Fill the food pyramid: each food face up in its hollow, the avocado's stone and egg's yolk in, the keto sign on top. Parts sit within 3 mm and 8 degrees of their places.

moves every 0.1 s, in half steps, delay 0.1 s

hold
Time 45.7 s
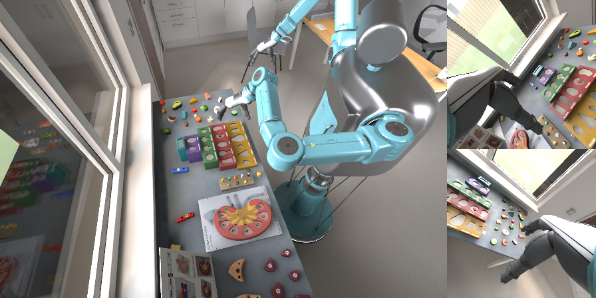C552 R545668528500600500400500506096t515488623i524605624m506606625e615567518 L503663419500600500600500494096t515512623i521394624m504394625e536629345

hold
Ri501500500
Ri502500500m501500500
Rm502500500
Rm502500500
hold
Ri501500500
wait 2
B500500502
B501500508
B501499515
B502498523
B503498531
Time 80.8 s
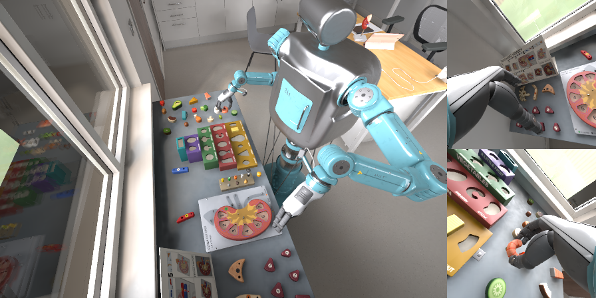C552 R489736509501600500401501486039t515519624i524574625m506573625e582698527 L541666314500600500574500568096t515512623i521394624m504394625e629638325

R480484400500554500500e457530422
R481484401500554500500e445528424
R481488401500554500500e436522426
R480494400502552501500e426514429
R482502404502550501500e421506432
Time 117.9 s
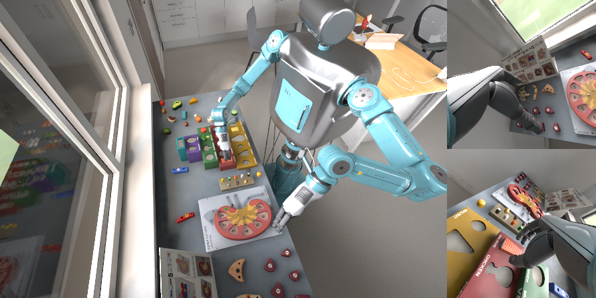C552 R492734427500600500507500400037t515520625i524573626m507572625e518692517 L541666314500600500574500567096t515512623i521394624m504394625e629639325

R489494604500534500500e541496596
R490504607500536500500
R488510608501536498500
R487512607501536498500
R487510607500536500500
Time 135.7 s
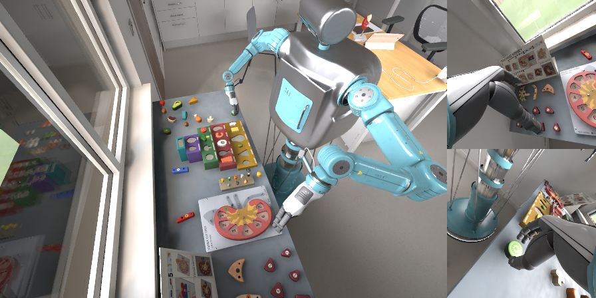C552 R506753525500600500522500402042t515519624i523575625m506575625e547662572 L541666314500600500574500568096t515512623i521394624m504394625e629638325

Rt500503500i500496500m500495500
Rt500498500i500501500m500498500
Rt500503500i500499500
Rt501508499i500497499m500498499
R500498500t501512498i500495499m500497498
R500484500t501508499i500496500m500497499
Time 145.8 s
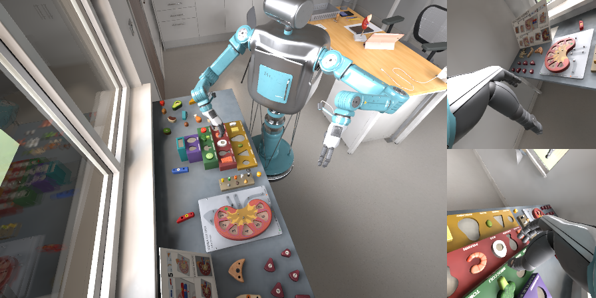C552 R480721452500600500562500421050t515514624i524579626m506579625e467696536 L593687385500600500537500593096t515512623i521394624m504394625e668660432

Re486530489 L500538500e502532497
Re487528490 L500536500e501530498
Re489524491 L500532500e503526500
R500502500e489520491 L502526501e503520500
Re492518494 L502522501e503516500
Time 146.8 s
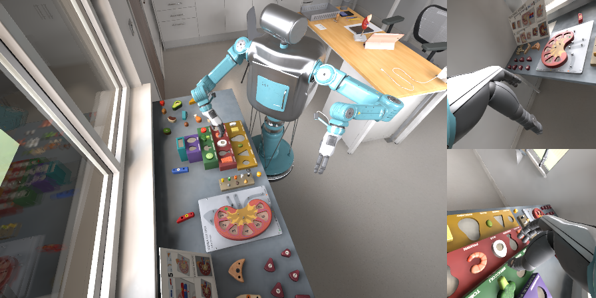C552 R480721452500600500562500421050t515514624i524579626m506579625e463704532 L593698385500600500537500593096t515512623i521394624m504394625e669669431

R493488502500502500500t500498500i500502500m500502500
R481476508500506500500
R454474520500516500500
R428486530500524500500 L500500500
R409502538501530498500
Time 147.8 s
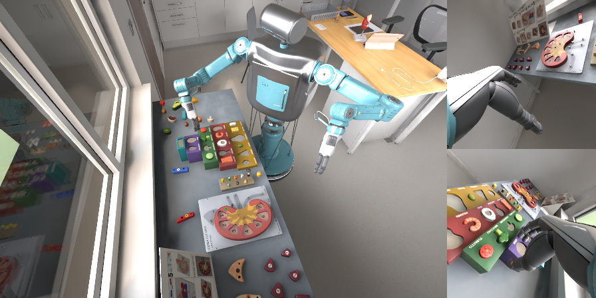C552 R443722467500600500524500403054t515512624i524581625m506581625e456701551 L593698385499600500537500593096t515512623i521394624m504394625e669669431

R398526542499534502500
R399528540499534502500
R399528540502534501500
R399530540502534501500
R402536540499532502500
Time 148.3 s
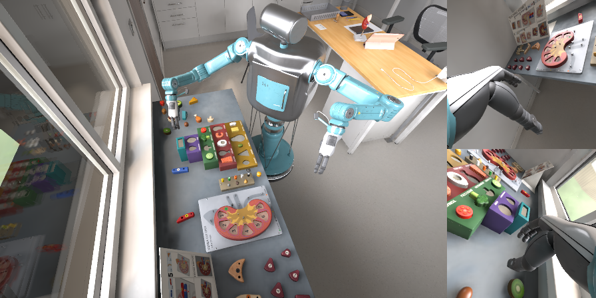C552 R416729478501600500493500400054t515512624i524581625m506581625e455699558 L593698385500600500537500593096t515512623i521394624m504394625e669669431

R408546539499530502500
R423562533502526501500
R440572524502520501500
R466564511502512501500
R486546504
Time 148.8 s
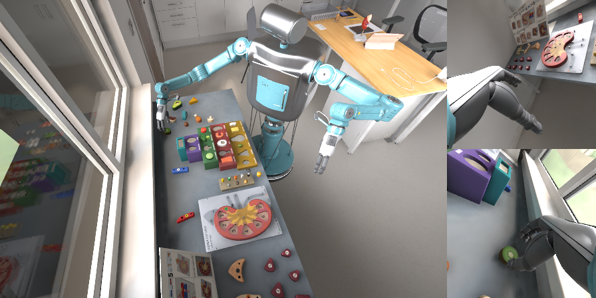C552 R398745486501600500472501404054t515512624i524581625m506581625e455700556 L593698385500600500537500593096t515512623i521394624m504394625e669669431

R497524500499502502500
hold
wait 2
R500500500
hold
hold
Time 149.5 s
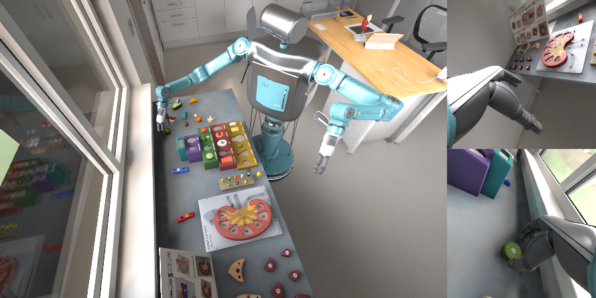C552 R397748486500600500471500404054t515512624i524581625m506581625e456701556 L593698385500600500537500593096t515512623i521394624m504394625e669669431

R498512499t501506500i500495500m500495500
R498524499500502500500
R500528500i500495500m500495500
R500522500t500504500i500495500m500495500
R500512500t500504500i500495500m500495500
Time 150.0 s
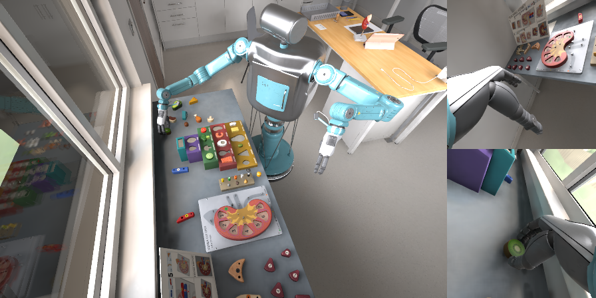C552 R397753486500600500470500405042t515518624i524575626m506575625e457703555 L593698385500600500537500593096t515512623i521394624m504394625e669669431

Ri500495500m500495500
R500502500t499500500i500499500m500499500
Rt500505499i500498499m500499499
Rt501509498i499497499m500497499
R500498500t501511498i499496499m500496499
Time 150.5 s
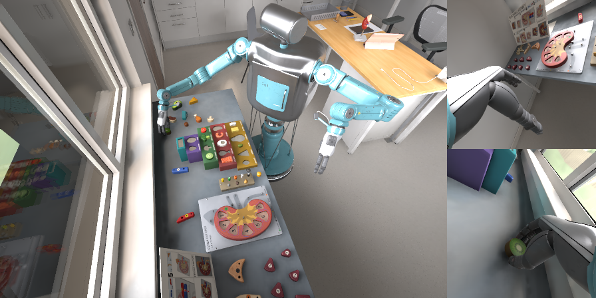C552 R397754486500600500470500405038t515519624i524573625m506573625e457703554 L593698385500600500537500593096t515512623i521394624m504394625e669669431

R500486500i499495499
R501468498i500494499m500494498
R511442489502496501500
R526426480502492501500t501510499m500495499
R544424466500486500500
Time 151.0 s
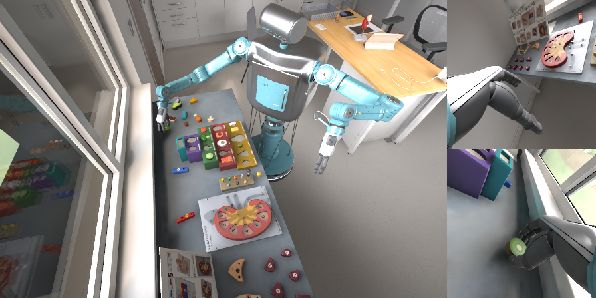C552 R400743484499600501473500404037t515520624i524572625m507572625e455701556 L593698385500600500537500593096t515512623i521394624m504394625e669669431

R559432455500480497500
R569444445500476497500
R576452440500476500500
R577460438500476500500
R578462437500474500500
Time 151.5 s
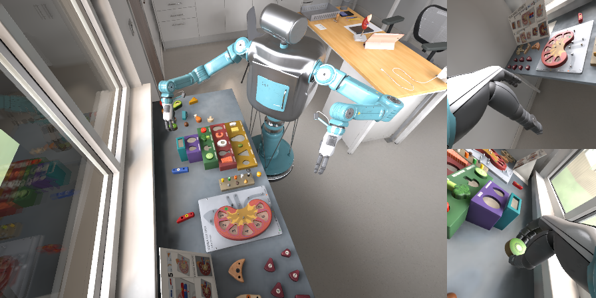C552 R418728469499600501493501400037t515520625i524572625m507573625e455699550 L593698385500600500537500593096t515512623i521394624m504394625e669669431

R580466438498474499500
R580470438500474497500
R577478441501474498500
R570486443500476500500
R553510458500484500500
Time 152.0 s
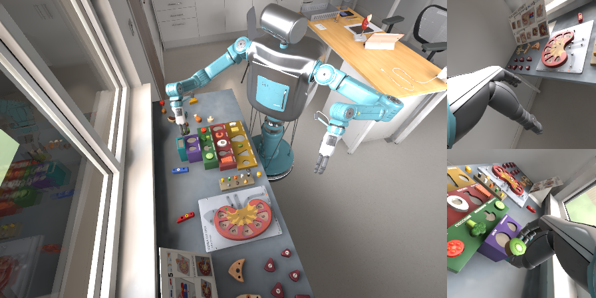C552 R439721453500600501517501401037t515520625i524572625m507573625e457698537 L593698385500600500537500593096t515512623i521394624m504394625e669669431

R533532475498490499500
R513540490
R504536498
R500522500
R500508500
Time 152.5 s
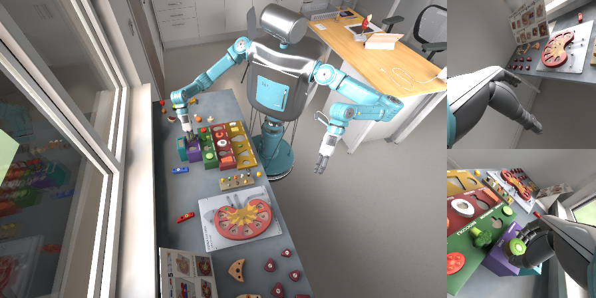C552 R443729450500600500521500402037t515520625i524572625m507573625e460702536 L593698385500600500537500593096t515512623i521394624m504394625e669669431

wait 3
R499502502
R498504503
R498506503
R497506500
R498506499
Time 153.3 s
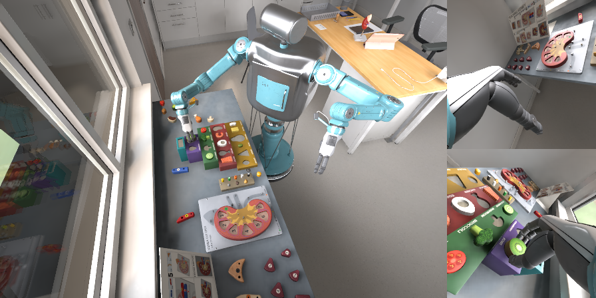C552 R443730450500600500521500402037t515520625i524572625m507573625e460702536 L593698385500600500537500593096t515512623i521394624m504394625e669669431

R501508498
R502510501
R500508500
R500504500
R500502500
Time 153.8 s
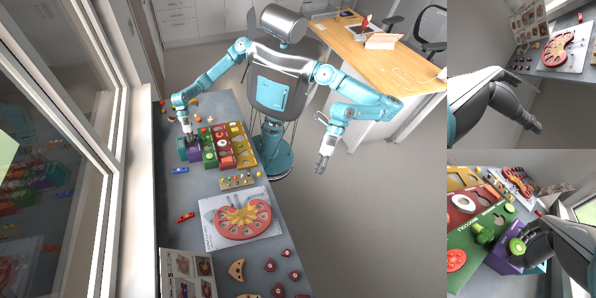C552 R443732450500600500521500402037t515520625i524572625m507573625e460703536 L593698385500600500537500593096t515512623i521394624m504394625e669669431

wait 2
R500504500t501505499i499497500m500497499
Rt500499500i500499500m500499500
Ri500501500m500501500
R500502500t500498500i500502500m500502500
Rt500498500i500503500m500503500
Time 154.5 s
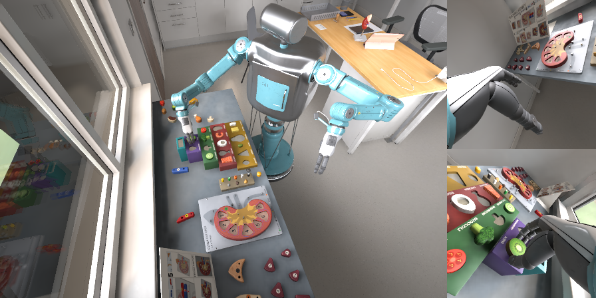C552 R443732450500600500521500402040t515518624i524573625m507573625e460703536 L593698385500600500537500593096t515512623i521394624m504394625e669669431

R500498500t500497500i500503500m500503500
R500484500t500491500i500510500m500510500
R498466503t500486500i500514500m500515500
R494454518t500489500m500512500
R487452538500496500500
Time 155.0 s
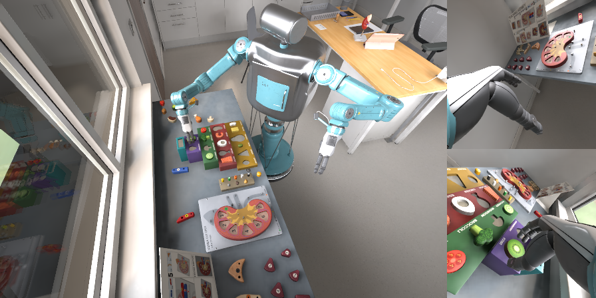C552 R442727451500600500521500402062t515508625i524585626m507586625e459701537 L593698385500600500537500593096t515512623i521394624m504394625e669669431

R476466565500494500500
R466484588500492500500
R463502601501490498500
R462510603501490498500
R462516603500490500500
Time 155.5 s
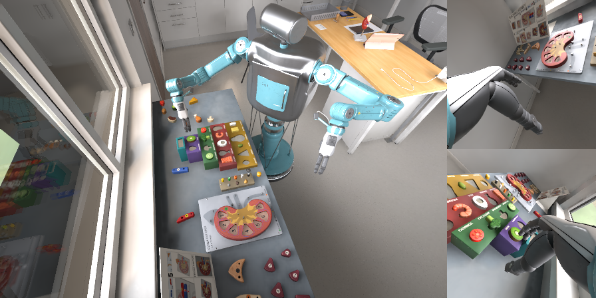C552 R435722472500600500528500404070t515504624i524589625m507589625e455700555 L593698385499600500537500593096t515512623i521394624m504394625e669669431

R462516603500490500500
R462516603503490500500
R463518601503490500500
R463518601500492500500
R462516603500492500500
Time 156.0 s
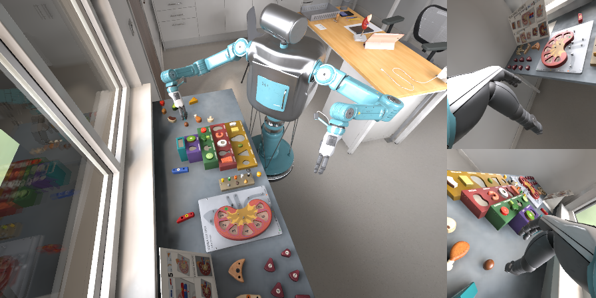C552 R425726499500600500537500407070t515504624i524589625m507589625e455697576 L593698385499600500537500593096t515512623i521394624m504394625e669669431

R462516603503490500500
R462518600503490500500
R462518600500490500500
R462520603500490500500
R463526601503490500500
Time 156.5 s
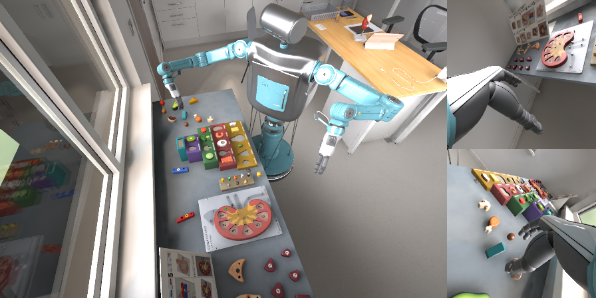C552 R415731527500600499545500411070t515504624i524589625m507589625e457691588 L593698385499600500537500593096t515512623i521394624m504394625e669669431

R466534595503492500500
R471548582502492501500
R476560565502494501500
R486558537
R493544515502498501500
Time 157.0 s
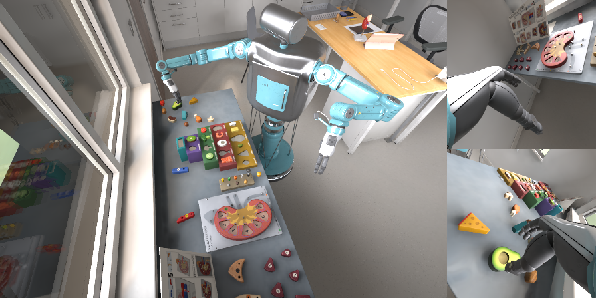C552 R407743549500600500551500414070t515504624i524589625m507589625e458691588 L593698385500600500537500593096t515512623i521394624m504394625e669669431

R498522503
R500508500
hold
hold
hold
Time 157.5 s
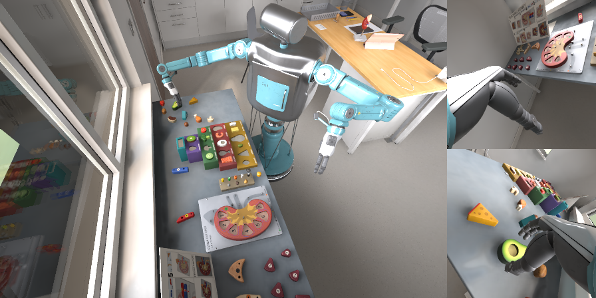C552 R406747550500600500551500414070t515504624i524589625m507589625e458693587 L593698385500600500537500593096t515512623i521394624m504394625e669669431

R500512500500498500500t500505500i500495500m500495500
R500524500
R498528499t500505500i500495500m500495500
R500526500t500504500i500495500m500495500
R500514500t500504500i500495500m500495500
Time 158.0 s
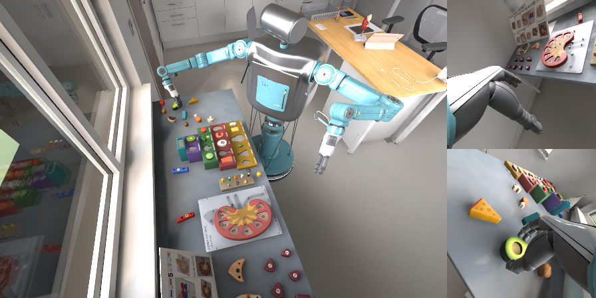C552 R406753550500600500552500415059t515509624i524583625m507584625e457694585 L593698385500600500537500593096t515512623i521394624m504394625e669669431

R500504500500498500500t500504500i500495500m500495500
Rt500499500i500495500m499500500
Ri500495500m500501500
Rt500501500i499500500m500499500
R500498500t500507500i499499500m500496500
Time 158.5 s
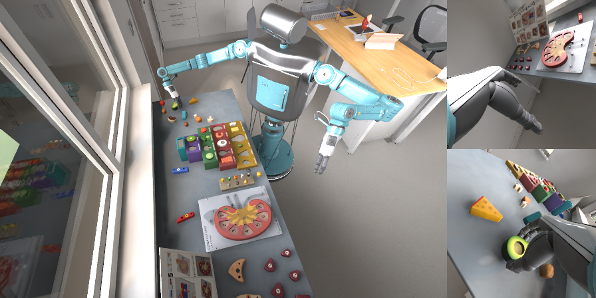C552 R406753550500600500553500415056t515509624i524578625m506582626e457695584 L593698385500600500537500593096t515512623i521394624m504394625e669669431

R498484499t500512499i499498499m500494499
R499466492501502498500t500512499i500496499
R496452463500506500500i500495499
R494448434500508500500t500511499i500494500m500493499
R493454408498512499500
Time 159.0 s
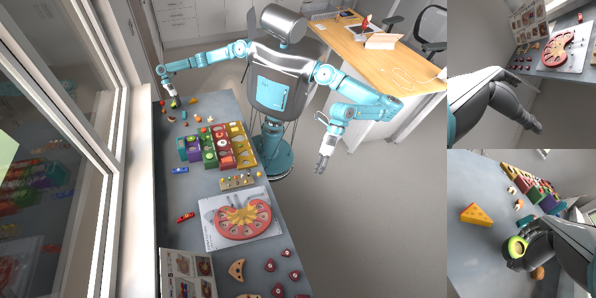C552 R406744542500600501550501413053t515512624i524578625m506581626e456693583 L593698385500600500537500593096t515512623i521394624m504394625e669669431

R495464397498514499500
R500472390500514500500
R507478388500516500500
R514480389499518502500
R520482391499518502500
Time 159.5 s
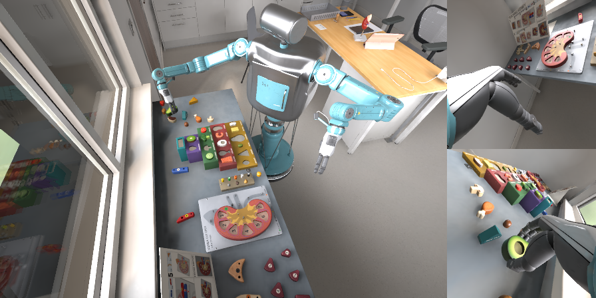C552 R406737513500600501537501407053t515511624i524578625m506580626e454696570 L593698385500600500537500593096t515512623i521394624m504394625e669669431

R530480394500518500500
R539480396498518499500
R551480400497520500500e505516474
R560478407499522502500
R571478416500520500500
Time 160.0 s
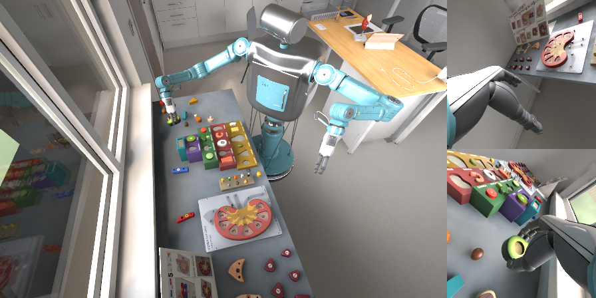C552 R418732486500600501519501402053t515511624i524578625m506580626e455700561 L593698385500600500537500593096t515512623i521394624m504394625e669669431

R579478422498520499500
R590480434498520499500
R597480444498520499500
R602480455498520499500
R605482463500520500500
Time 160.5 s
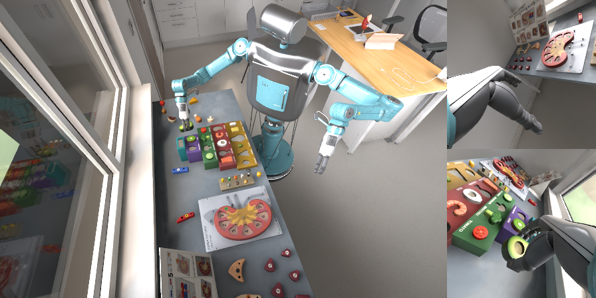C552 R442726469500600500501500400053t515511624i524578625m506580626e458706555 L593698385500600500537500593096t515512623i521394624m504394625e669669431

R606482472500518500500
R609482479498516499500
R612482487500516497500
R614484491501516498500
R613490495500514500500
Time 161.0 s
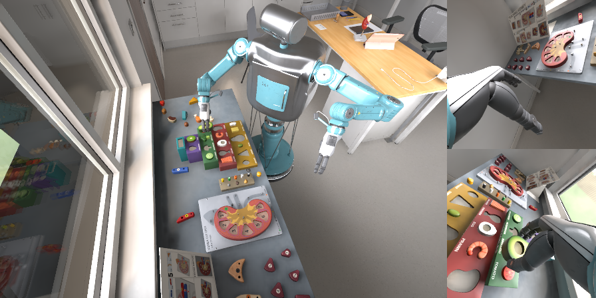C552 R472721463500600501485501401053t515511624i524578625m506580626e464711547 L593698385500600500537500593096t515512623i521394624m504394625e669669431

R612498500498514499500
R610510506500514497500
R608524509501512498500
R601544511503510500500
R588562511501508498500
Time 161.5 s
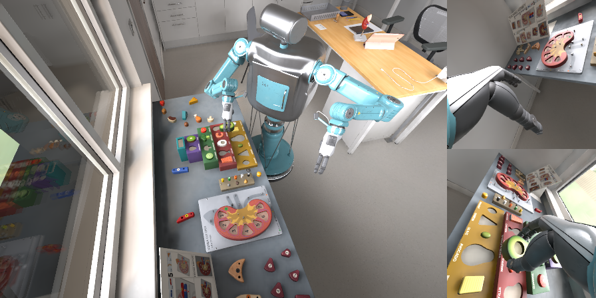C552 R501726465500600501473501404053t515511624i524578625m506580626e476720538 L593698385500600500537500593096t515512623i521394624m504394625e669669431

R564580510500506500500
R541588507500504500500
R520574503
R508550503
R502524501
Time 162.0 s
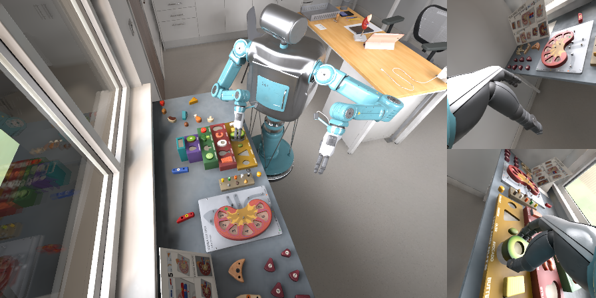C552 R512745466500600501470501405053t515511624i524578625m506580626e483727546 L593698385500600500537500593096t515512623i521394624m504394625e669669431

R500508500
hold
hold
hold
R500502500501498506500
R503504500503494510500
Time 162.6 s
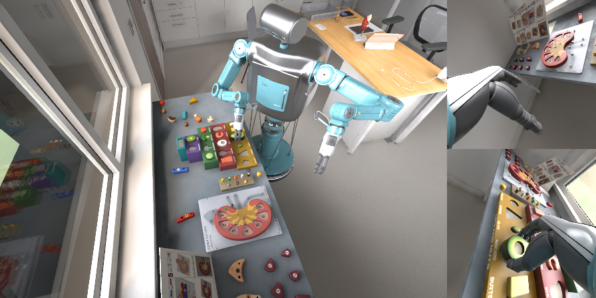C552 R512747466499600501471501404053t515511624i524578625m506580626e483727546 L593698385500600500537500593096t515512623i521394624m504394625e669669431

R503504500
R503506500
R500508500
R500508500t501511499
R500508500
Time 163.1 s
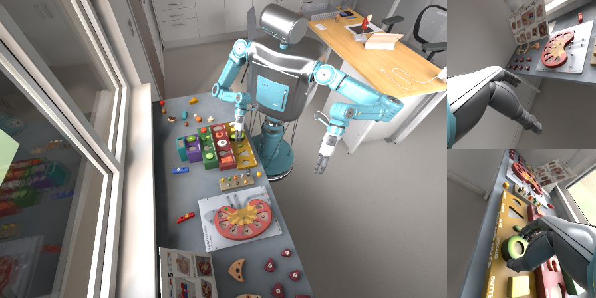C552 R512748466496600502472501404053t515511624i524578625m506580626e484727546 L593698385500600500537500593096t515512623i521394624m504394625e669669431

R500508500
hold
R500502500
hold
hold
Rt500509500i500496500m500495499
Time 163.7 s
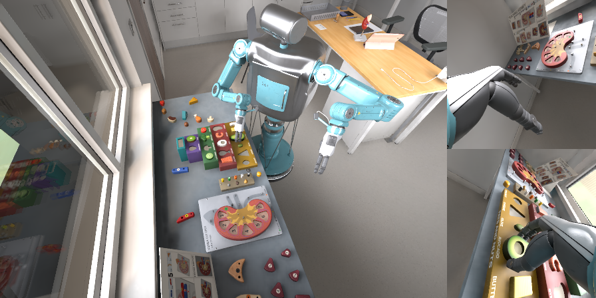C552 R512750466496600502472501404053t516511624i524578625m506580626e484728547 L593698385500600500537500593096t515512623i521394624m504394625e669669431

R500500500t500503500i500499500m500498500
Rt500499500i500501500m500501500
Rt500499500i500502500m500502500
R500498500t500498500i500502500m500502500
R500494500t500498500i500503500m500503500
R500480500t500495500i500507500m500506500
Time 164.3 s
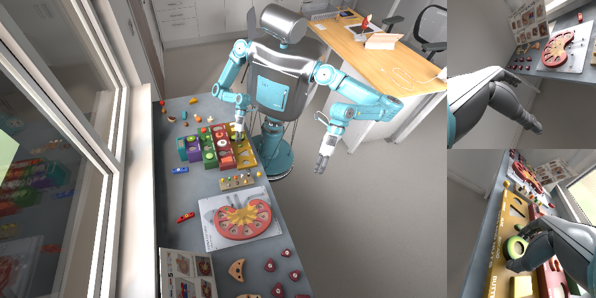C552 R512750466496600502472501404057t516509625i524580626m507582626e484728547 L593698385500600500537500593096t515512623i521394624m504394625e669669431

R497464500500502500500i500508500m500506500
R483446502500508497500t500498500
R463436504498516493500
R431444509497530495500
R406462515498542499500
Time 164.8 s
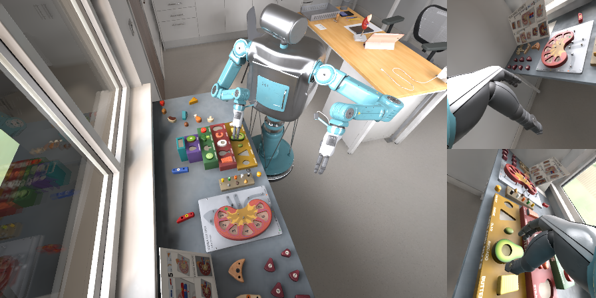C552 R506737467499600500464500407068t516505625i524588626m507588626e481725543 L593698385500600500537500593096t515512623i521394624m504394625e669669431

R393480520500550500500
R389490522500552500500e474486523
R391498526500554500500e476486524
R390500530502554501500
R390502533502556501500
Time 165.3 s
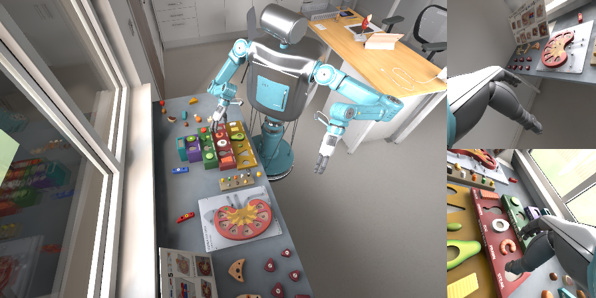C552 R477733473501600500425501433068t516505625i524588626m507588626e475722549 L593698385500600500537500593096t515512623i521394624m504394625e669669431

R390500533500556503500
R392500537500556503500
R395500539499556502500
R397502543500558500500e480484509
R397502546502558501500e450454519
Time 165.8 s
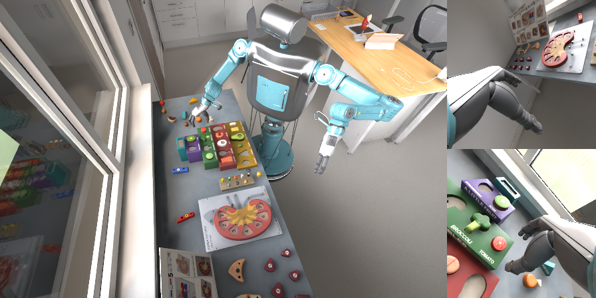C552 R448733483501600500402501480068t516505625i524588626m507588626e471719552 L593698385500600500537500593096t515512623i521394624m504394625e669669431

R398500549500558503500e428428530
R398500555500560503500e434426529
R403500558500560500500e450436522
R406502561500560500500e466450514
R408510565499560502500e481470505
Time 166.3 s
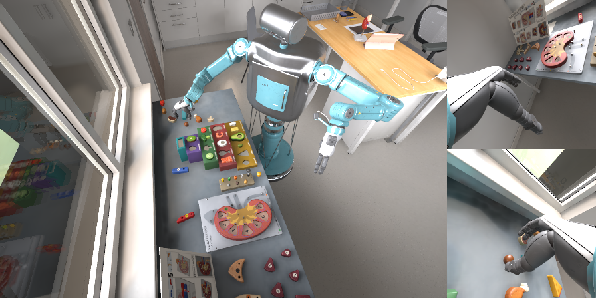C552 R421733497500600500406500535068t516505625i524588626m507588626e456702558 L593698385500600500537500593096t515512623i521394624m504394625e669669431

R414520564499558502500e492486497
R427540557500550500500e499500492
R444554545502538501500e504506488
R468556528502522501500
R486544512500510503500
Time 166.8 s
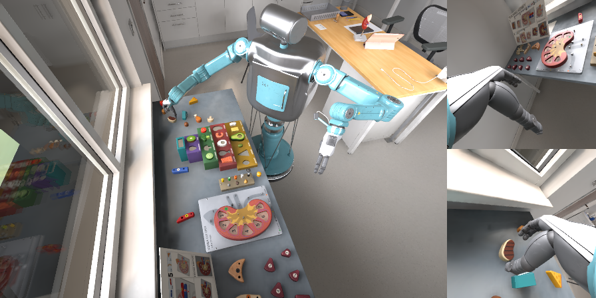C552 R402743512500600500431500573068t516505625i524588626m507588626e456702557 L593698385500600500537500593096t515512623i521394624m504394625e669669431

R498526503
hold
hold
hold
hold
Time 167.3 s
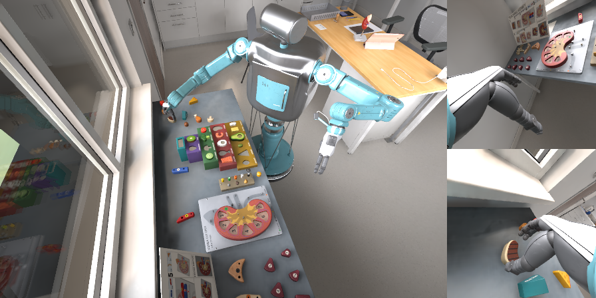C552 R401747513499600500433499574068t516505625i524588626m507588626e457703556 L593698385500600500537500593096t515512623i521394624m504394625e669669431

R500514497t499505500i500496500m500495500
R500526497
R501530498m500495500
R500526500t500504500i500496500m500495500
R500516500t500504500i500496500m500494500
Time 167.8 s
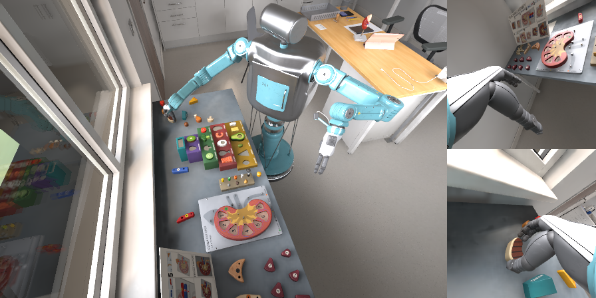C552 R401753513499600500433499574058t515510625i524584626m507583626e458705555 L593698385500600500537500593096t515512623i521394624m504394625e669669431

Rt500504500i500496500m500494500
Rt500499500i500495500m500497500
Ri500495500m500500499
Rt500502500i499500500m500498499
R500498500t501508500i499499500m500496499
R501482498498498499500t501513499i499498499m500494499
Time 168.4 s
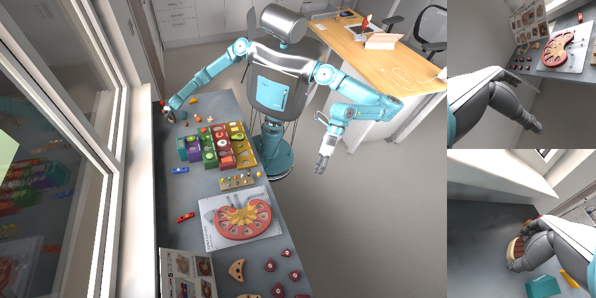C552 R401754513499600500433499574054t515510625i524580626m506579625e458705556 L593698385500600500537500593096t515512623i521394624m504394625e669669431

R504466498500494497500i500496499
R518452494498474499500i500495500m500493499
R533448488500454500500t500511499i500494500
R542456485500442500500
R545470482500436500500i499495499e493478563
